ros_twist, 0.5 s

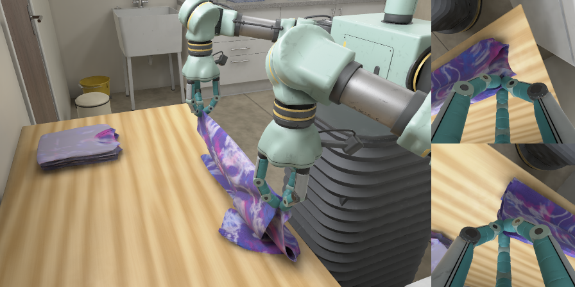R 467 -153 150, 0 0 -100, 0 100 0, 0, tips 0 -4 147, 7 3 145, -9 7 146. L 465 256 150, 0 0 -100, 0 100 0, 3, tips 0 5 146, 10 -7 146, -10 -7 146. Base. Camera 731 632 509, -31 -82 -49, -93 36 0

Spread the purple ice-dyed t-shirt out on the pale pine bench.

right_twist: {linear: {x: 0.067, y: 0.000, z: -0.101}, angular: {x: 0.00, y: 0.00, z: 0.00}}
right_gripper: {position: 0.022}
right_thumb: {thumb_x: 0.000, thumb_y: 0.000, thumb_z: 0.000}
right_index: {index_x: 0.000, index_y: 0.000, index_z: 0.000}
right_middle: {middle_x: 0.000, middle_y: 0.000, middle_z: 0.000}
left_twist: {linear: {x: 0.068, y: 0.000, z: -0.101}, angular: {x: 0.00, y: 0.00, z: 0.00}}
left_gripper: {position: 0.020}
left_thumb: {thumb_x: 0.000, thumb_y: 0.000, thumb_z: 0.000}
left_index: {index_x: 0.000, index_y: 0.000, index_z: 0.000}
left_middle: {middle_x: 0.000, middle_y: 0.000, middle_z: 0.000}
cmd_vel: {linear: {x: 0.000, y: 0.000}, angular: {z: 0.000}}
